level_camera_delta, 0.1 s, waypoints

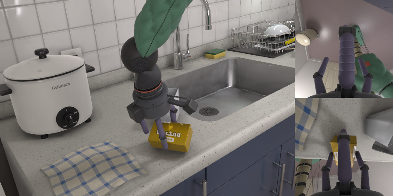R 5 375 648, 14 94 31, -13 -29 95, 76. L -144 172 72, 0 100 0, 15 0 99, 102. Camera 1272, -3 39 92, 100 9 0

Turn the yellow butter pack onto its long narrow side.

R499498502525500489491 L500500500500500500500
